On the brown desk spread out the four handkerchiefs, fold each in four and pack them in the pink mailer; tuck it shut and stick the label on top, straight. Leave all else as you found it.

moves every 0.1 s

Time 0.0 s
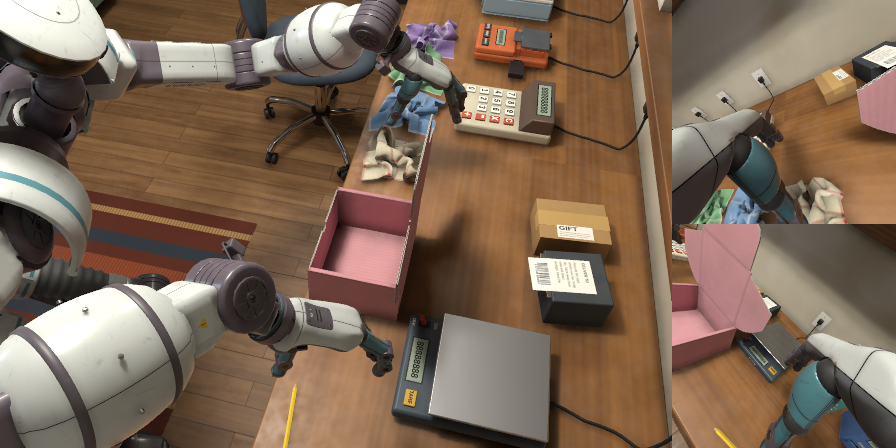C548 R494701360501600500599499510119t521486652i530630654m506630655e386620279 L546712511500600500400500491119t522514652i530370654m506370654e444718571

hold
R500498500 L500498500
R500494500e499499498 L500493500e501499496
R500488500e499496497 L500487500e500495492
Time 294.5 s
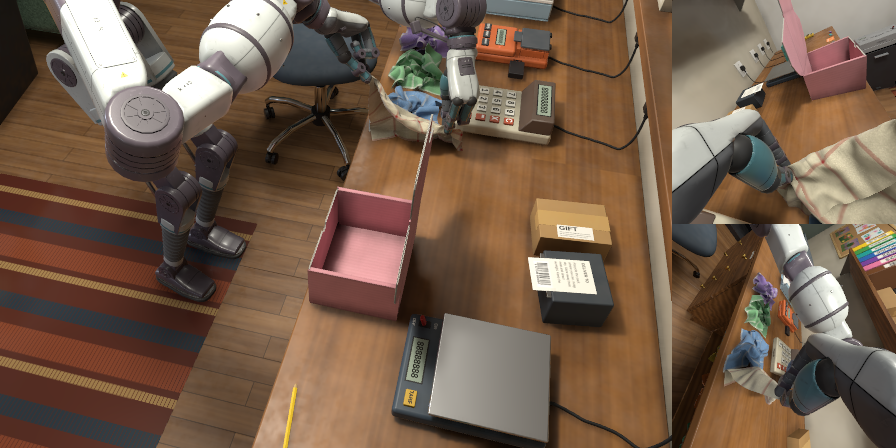C548 R515698532542582460568500573000t514553652i529559654m509555579e421657433 L562728523492600498477500597000t522452654i525433656m509444578e505695644

R494524476 L498512488
R494524476 L498510487
R494523475 L497509487
R494524475e473499489 L497509487
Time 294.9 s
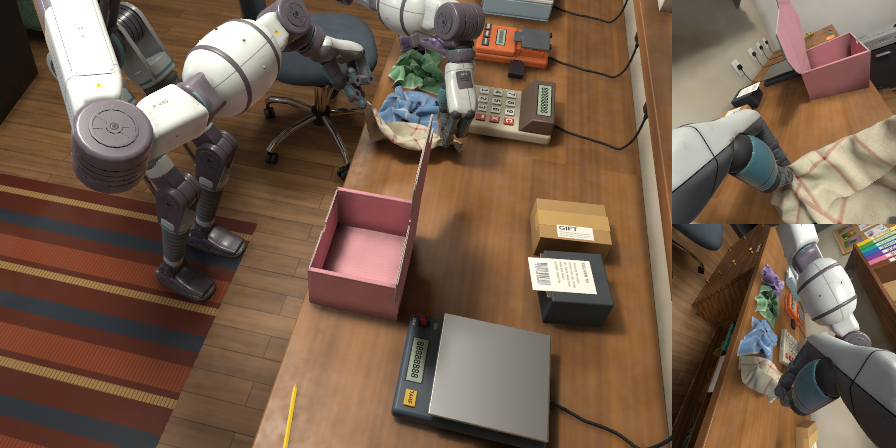C548 R512709522542581460568500573000t514553652i529559654m509555579e409659429 L561732517492600498477500597000t522452654i525433656m509444578e504697639

R495524475 L497509488
R495523476 L497508487
R494523476 L498507487
R494522475 L498506488
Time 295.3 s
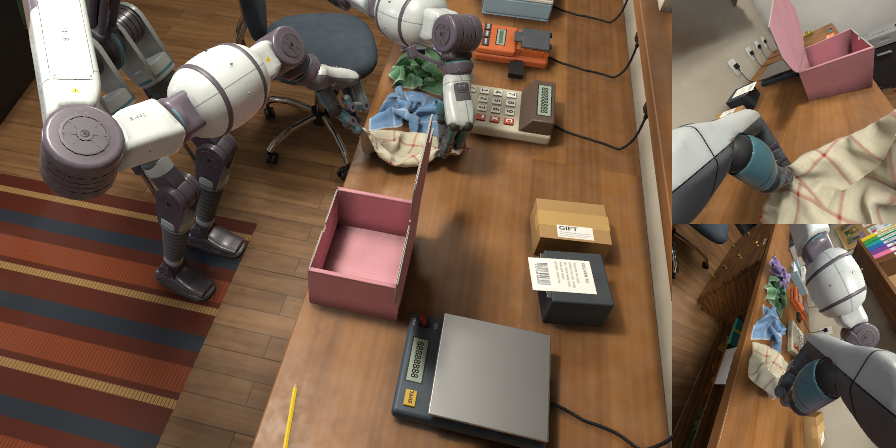C548 R510718512542582460568500573000t514553652i529559654m509555579e398659425 L560736512492600498477500597000t522452654i525433656m509444578e503698635

R494522474 L498506488
R494521474 L497506487
R494521473 L498505488
R495520473e480494494 L498505488
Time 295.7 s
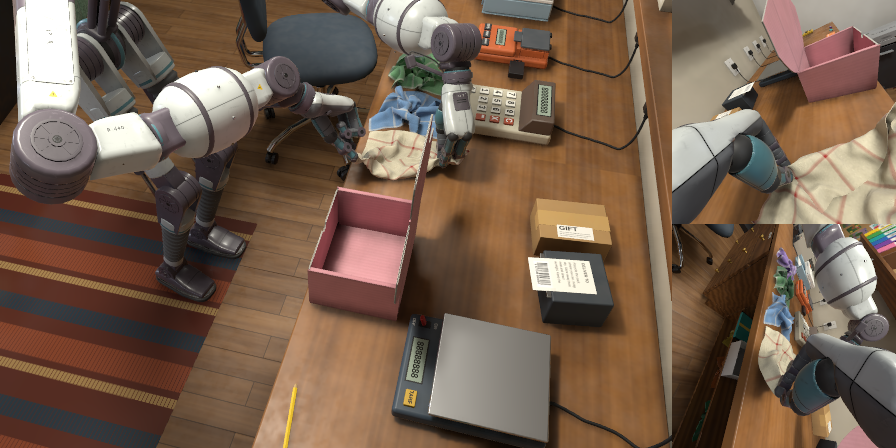C548 R507728501542582460568500573000t514553652i529559654m509555579e389659423 L559738507492600498477500597000t522452654i525433656m509444578e503698630

R495519473 L498505488
R495516475 L498504489
R495514478 L498504491
R496509484 L499502494
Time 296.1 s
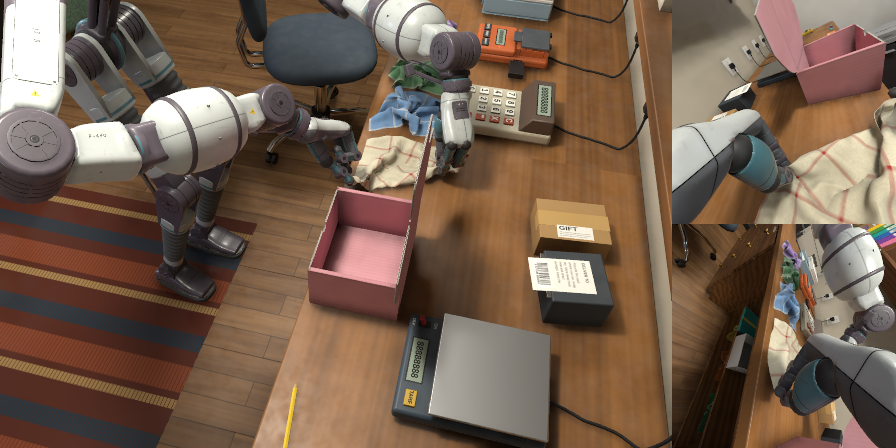C548 R505735490542581460568500573000t514553652i529559654m509555579e381657422 L558740502492600498477500597000t522452654i525433656m509444578e503698626

R498506491 L499500496
R499503496
hold
hold
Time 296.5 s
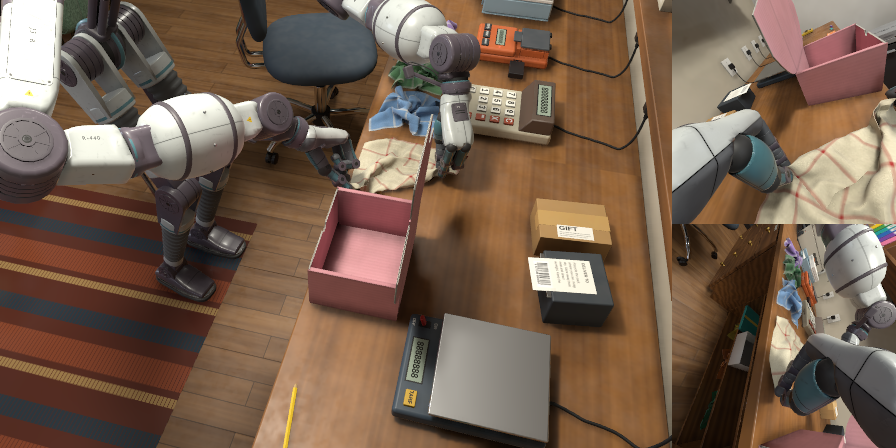C548 R505736488542581460568500573000t514553652i529559654m509555579e380656421 L558740501492600498477500597000t522452654i525433656m509444578e503698625

hold
hold
R499500500 L498500500
R496500500 L496501501
R491500500 L492501501
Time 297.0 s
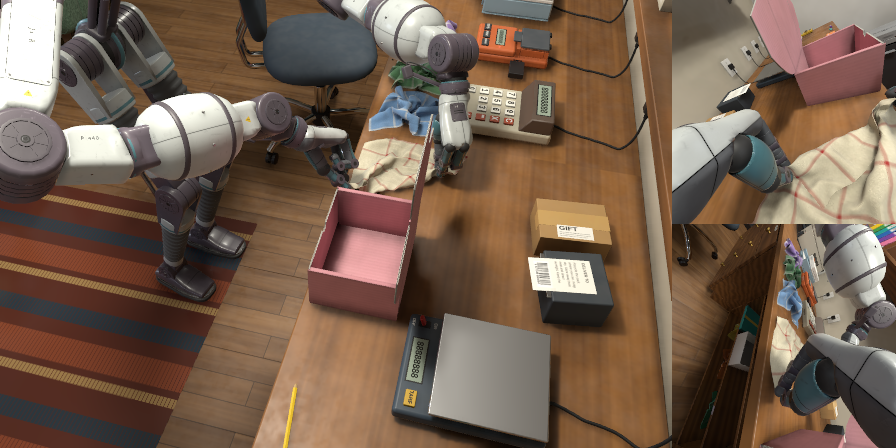C548 R503736488542581460568500573000t514553652i529559654m509555579e379656421 L557740501492600498477501597000t522452654i525433656m509444578e502699626

R488500501 L488500502
R485501502500499500500 L484500502
R482501502 L482500502
R481501501 L482500502
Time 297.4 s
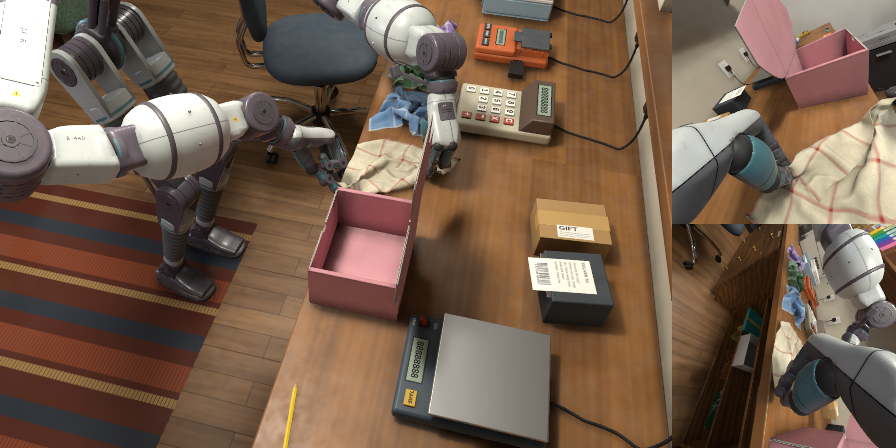C548 R497737488543581461568500574000t514553652i529559654m509555579e374656421 L550740502492600497477501597000t522452654i525433656m509444578e500701629

R482501501 L482501502500500501500
R484501502501500501500 L484501502
R486500501 L487500502
R490500501 L491500502
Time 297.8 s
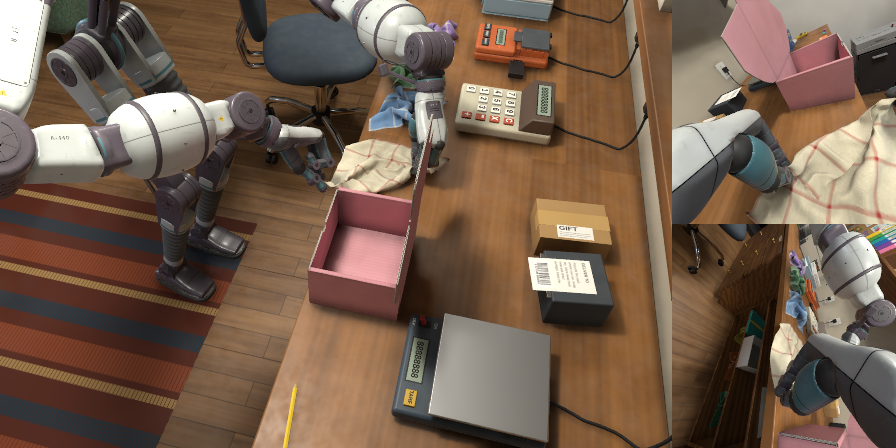C548 R490737489542582462568500574000t514553652i529559654m509555579e368655420 L544740503492600497477501597000t522452654i525433656m509444578e498703632

R493501500 L493501501
hold
hold
hold
hold
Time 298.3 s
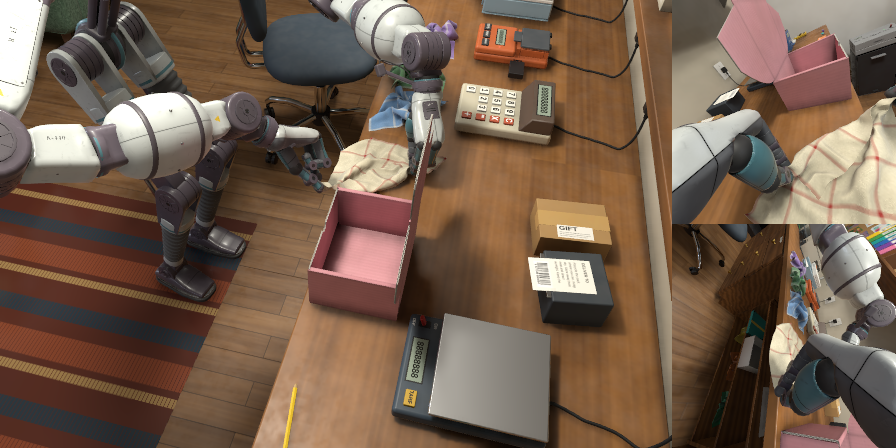C548 R489737489542582462568500574000t514553652i529559654m509555579e367654420 L543740503491600498477500597000t522452654i525433656m509444578e497704632

hold
R498500501 L498500501501500500500
R496500502501500501500e500497498 L495500502
R492499504502500502500e499495498 L491500503e500501507
R489499505502500502500e496494498 L487500505
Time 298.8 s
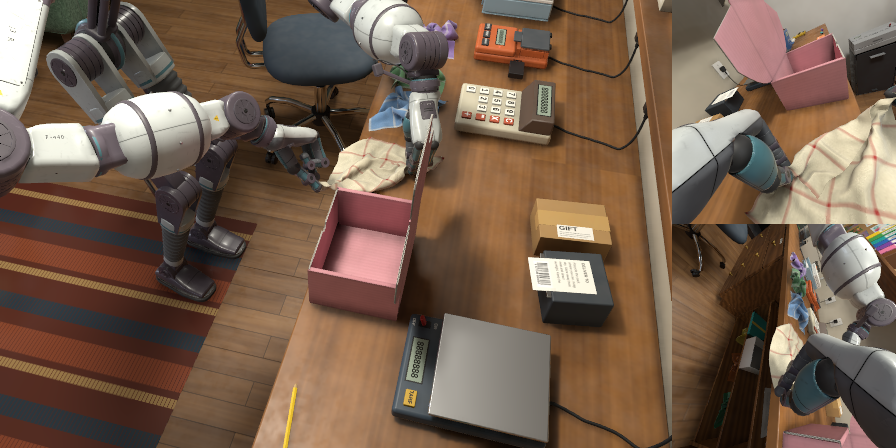C548 R487737490541583463568500574000t514553652i529559654m509555579e367653420 L540741504491600498477499597000t522452654i525433656m509444578e497704634

R485498506503500503500 L484498506
R483499507504501504500 L482499508
R484498506503501504500 L483499507
R487499506503500503500 L485499505
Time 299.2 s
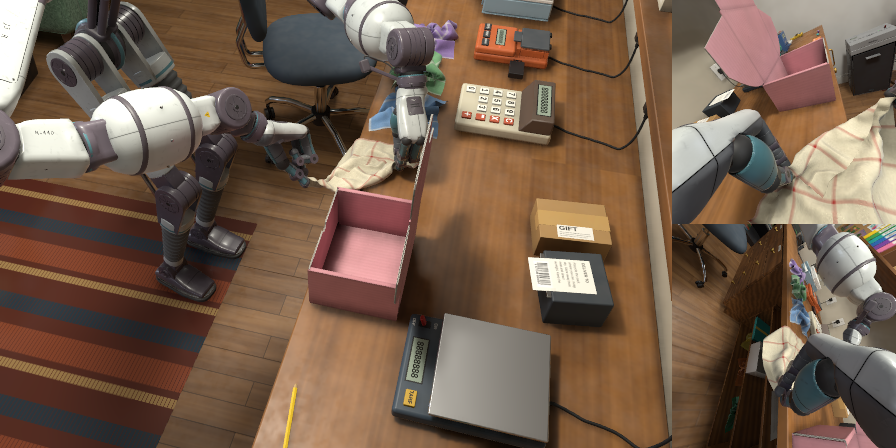C548 R480736493537587466568500573000t514553652i529559654m509555579e364651419 L534740507492600498477500597000t522452654i525433656m509444578e495706638

R491500504502500502500 L490500503
R494500502501500502500 L494500503
hold
hold
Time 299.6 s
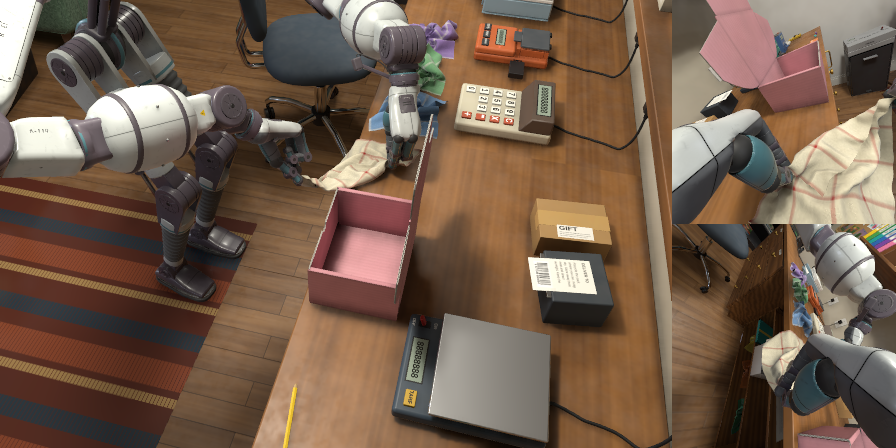C548 R478736494535588468568500573000t514553652i529559654m509555579e362650419 L530739508491600498477500597000t522452654i525433656m509444578e494707640

hold
hold
hold
hold
